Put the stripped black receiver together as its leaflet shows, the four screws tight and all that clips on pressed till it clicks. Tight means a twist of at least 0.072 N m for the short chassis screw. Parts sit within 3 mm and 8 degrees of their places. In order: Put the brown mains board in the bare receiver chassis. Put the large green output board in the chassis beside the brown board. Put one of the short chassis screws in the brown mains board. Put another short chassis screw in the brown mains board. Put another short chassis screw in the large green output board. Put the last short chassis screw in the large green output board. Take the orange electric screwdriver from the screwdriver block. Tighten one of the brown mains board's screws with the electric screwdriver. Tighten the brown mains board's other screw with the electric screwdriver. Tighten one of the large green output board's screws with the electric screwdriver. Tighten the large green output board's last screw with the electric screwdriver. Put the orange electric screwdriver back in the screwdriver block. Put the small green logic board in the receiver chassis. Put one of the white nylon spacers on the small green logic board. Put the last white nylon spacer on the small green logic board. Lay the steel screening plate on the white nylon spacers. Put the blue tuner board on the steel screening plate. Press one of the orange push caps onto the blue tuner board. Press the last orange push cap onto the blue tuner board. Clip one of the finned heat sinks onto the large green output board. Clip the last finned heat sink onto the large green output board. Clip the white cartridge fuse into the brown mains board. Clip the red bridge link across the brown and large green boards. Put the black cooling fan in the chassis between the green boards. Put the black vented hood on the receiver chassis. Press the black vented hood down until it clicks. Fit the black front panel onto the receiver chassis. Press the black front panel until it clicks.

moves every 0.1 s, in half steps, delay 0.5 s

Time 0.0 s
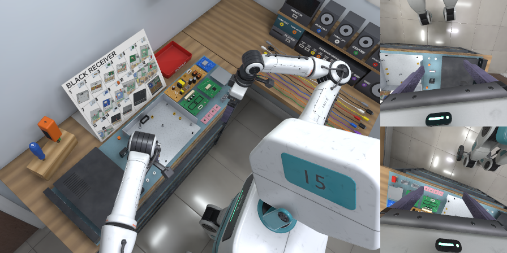C560 R574724405500600500456500410128e649665408 L495724327500600500456500410128e489655252

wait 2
R497500499
R494502499499502503500e504510502
R493504500496504505500e504514502
R489506498494506506500e500520504
R483506496494506506500e498526508
R480506494494506509500e495528508
R474508493492506510500e492532510
R470508491492506510500e489536512
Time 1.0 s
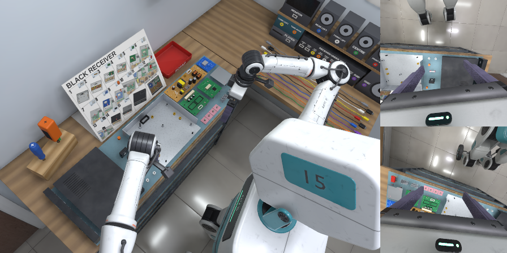C560 R574725405499600499455499410128e649666408 L495724327500600500456500410128e489655252

R465506489492506510500e484540515
R458504486492506510500e476534515
R454502484492504510500e471530518
R452502481494502509500e466530517
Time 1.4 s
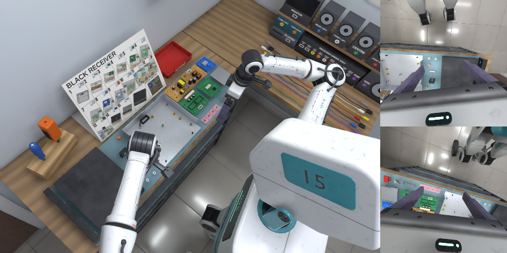C560 R570726404493600495451492413128e649671409 L495724327500600500456500410128e489655252

R448498478495500508500e459526517 Le502498499
R444494476498500508500e455518519
R439486475498500508500e447508517 Le501498502
R443486474502498506500e445500518
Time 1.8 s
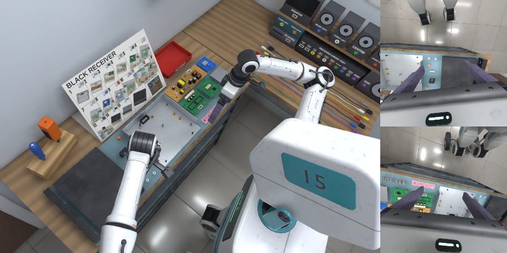C560 R561727401485598489449482416128e645679412 L495724327500600500456500410128e489655252

R447482477503498505500e446492513 Le501500502
R449480480507498503500e447484510 Le500500500
R452478483509498504500e449476506
R457478485512498504500e453472504
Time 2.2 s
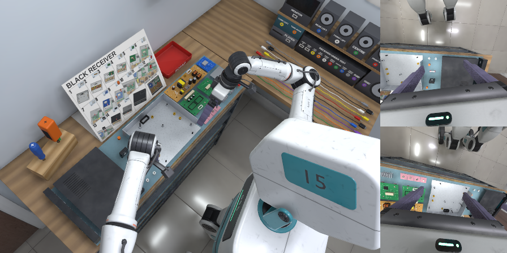C560 R550727396479597486450477417128e636685416 L495724327500600500456500410128e489654252

R462476489514500503500e458464501
R466474491514500503500e463458498
R469474496514502503500e466460495
R474474500515502502500e468462494
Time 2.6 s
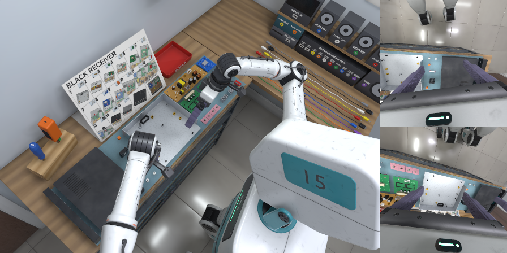C560 R538723391477597489452479415128e623683419 L495724327500600500456500410128e490654252

R479476501514502500500e474460493
R483478504513504501500e483462492
R486480504511504502500e487468491
R489484505511502502500e490474492
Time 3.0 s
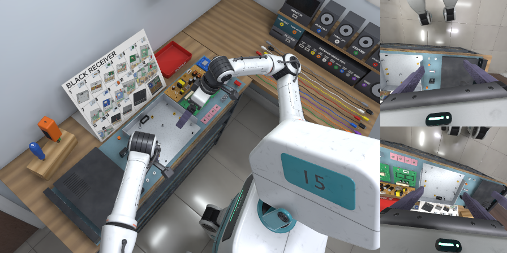C560 R530717389475597499452487413128e613676420 L495724327500600500456500410128e490654252

R492486505508502502500e494480494
R495490503506502501500e495486496
Re499492498
R500500500
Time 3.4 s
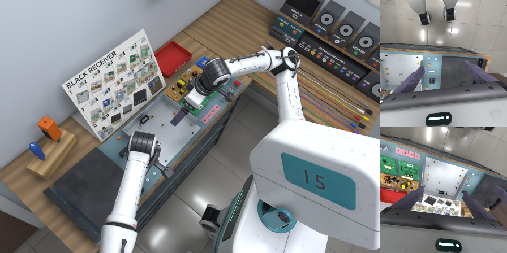C560 R525712390474596510450496414128e607667418 L495725327500600500456500410128e489654252

hold
hold
hold
L503500501502498499500
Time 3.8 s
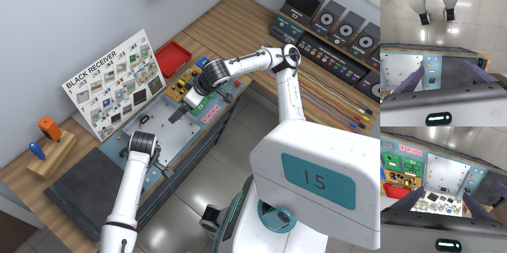C560 R524709391473595516448500414128e605662417 L495724327500600500456500410128e490654252

L509502506504494495500
L516502511506490491500
L525500517510486486500e496504490
L533500522513480480500e496502486
L541496526516472473500e494504483
L547492532518466469500e493506478
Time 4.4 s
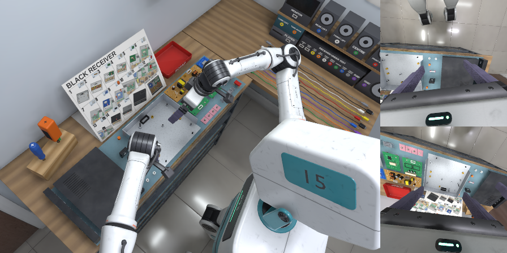C560 R524709391473595516449500414128e605662417 L496725327501600501457501409128e489654252

L549484540520462464500e493508478
L551472546520456457500e493510474
L550462549518448450500e492510472
L543450553517442444500e491510468
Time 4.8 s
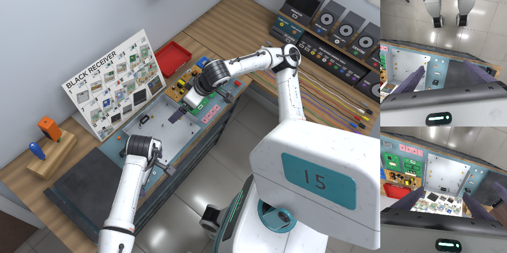C560 R524709391473595516449500414128e605662417 L502725331513599510471513405128e489655250

L532436558517438437500e492512465
L519424559516434428500e491516460
L497416559512430421500e493516459
L472410553510426415500e494518457
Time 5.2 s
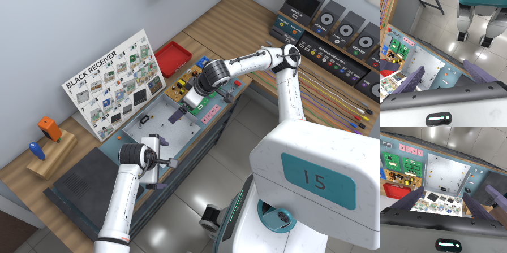C560 R524709391473595516449500414128e605662417 L513720340534589532509530405128e487656245

L446408546508424409500e494520454
L417414537507422403500e497518454
L390426525505422397500
L368444506505422392500
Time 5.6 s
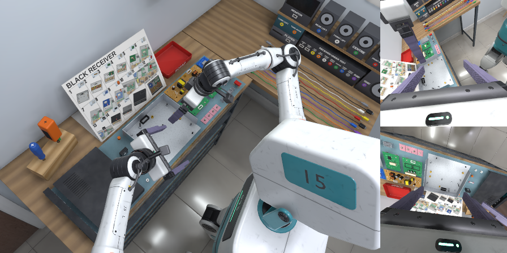C560 R524709391473595516449500414128e605662417 L519705353549561562566520428128e486658237

L348468485506420390500
L356488471508426386500
L405490478512440381500
L452494488514452377500
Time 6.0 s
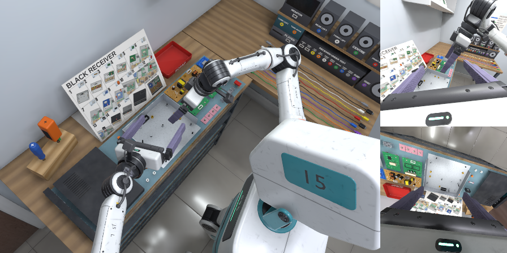C560 R524709391473595516449500414128e605662417 L504686363534526590590462477128e485661228

L471506488514456377500e496522500
L465516475513452380500e498512497
L459526462512448385500
L450538440505444397500
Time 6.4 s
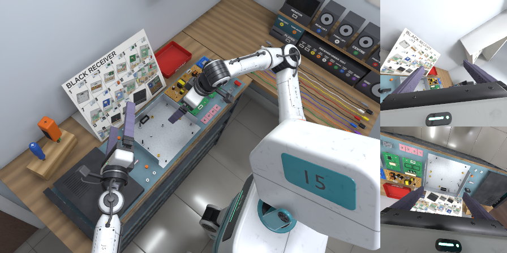C560 R524709390473595516449500414128e605662417 L474680359492510599529405512128e485666218

L433550405494438416500e511484469
L430554379487436432500e519470462
R500498500 L445556369485436439500e519472459
L467554367483440444500e519478462
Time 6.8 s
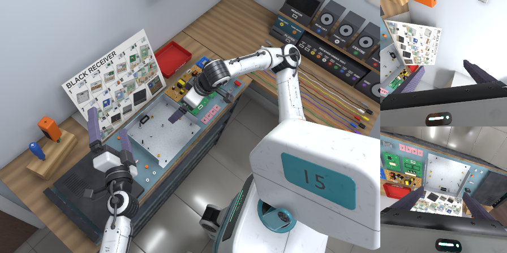C560 R524709391473595516449500414128e605662417 L466681354468519593438422494128e484670217

L490550369484444449500e519480467
L507546374483448451500e518484469
L521538384482454457500e516486473
L530530395482460461500e515488476
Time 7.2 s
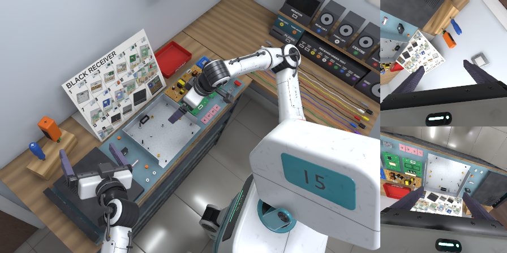C560 R524709391473595516449500414128e605662417 L452693332449548571414470458128e487668210

L536524404486464466500e515492479
L539518416486468471500e513494480
L536510430487474475500e512490485
L532508442489478479500
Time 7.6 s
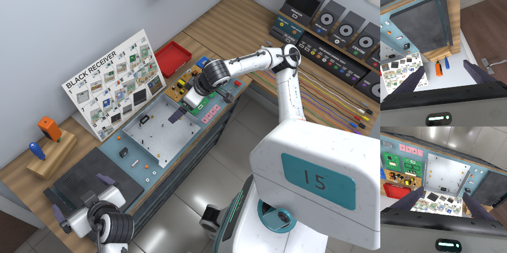C560 R524709391473595516449500414128e605662417 L452703304449575542432495427128e491664202

L526506452489484483500
L522502464491488487500
L515500479495492492500
L505500490
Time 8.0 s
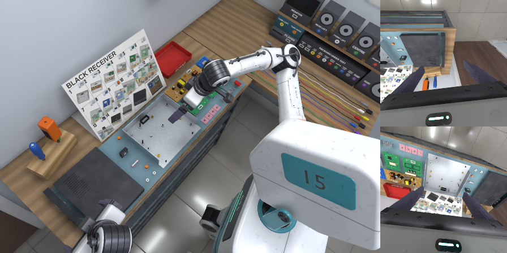C560 R524709391473595516449500414128e605662417 L460708284461590522452501412128e494663196

hold
L500500500499500498500
hold
hold
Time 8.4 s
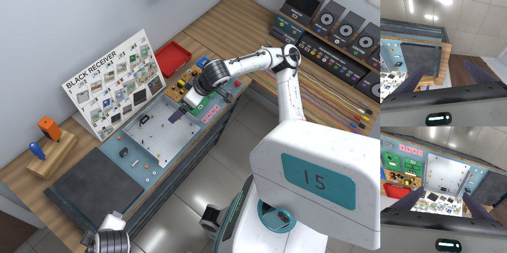C560 R524709391473595516449500414128e605662417 L466709274470595512463501407128e496662194

B500500499
B500500495
B501500487
B501500479
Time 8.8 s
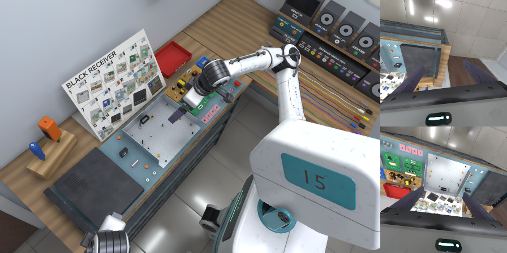C560 R524709391473595516449500414128e605662416 L466709273471595511464500407128e496662193

B501500472
R501500502 L501500502 B501500466
B502500459
B502500452
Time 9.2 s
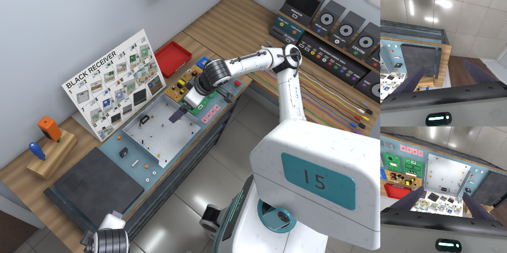C560 R525709391474595516448500415128e606662416 L466709275472595511463500407128e496662194

R501502502 B502500446
L501500502 B502500441
R502500499 B503500436
B503500431
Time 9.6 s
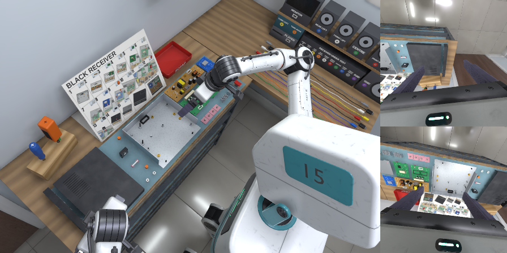C560 R535709398475595519440500420128e617662415 L466709287473595514454500411128e488662203

B503500428
B503499425
B503499422
R501500502 B503500420
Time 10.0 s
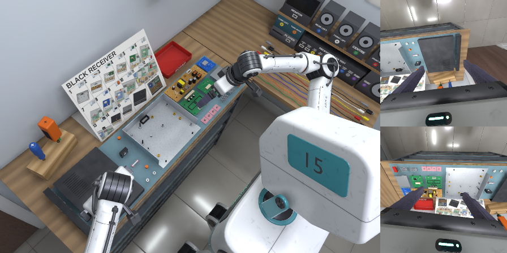C560 R555709407479595523427500432128e637662411 L468709311476595518440500420128e476662223

B504500419
L500500500 B504500418
B503500418
B503500420
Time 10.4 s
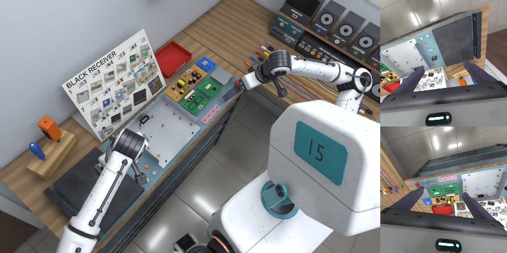C560 R583709414484595527413500450128e664662399 L476709340480595523423500436128e464662252

B503500421
B503500423
B503499426
B503499430
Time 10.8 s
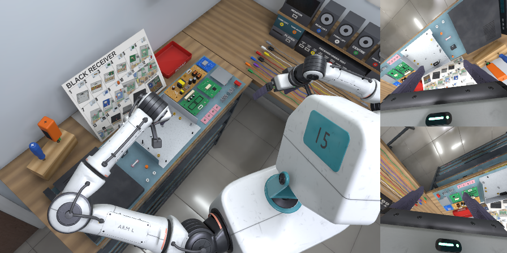C560 R615709414492595530404500473128e689662380 L493709369487595527410500457128e460662286

B503500434
B503500439
L497500499 B503500444
B502500450
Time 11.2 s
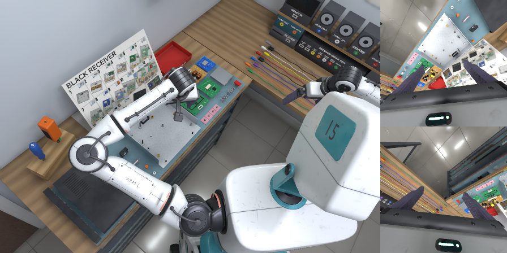C560 R645709407499595531400500497128e709662355 L516709392494595530402500480128e463662320

B501500456
R497500499 B501500462
B502500469
L498500501 B501500476
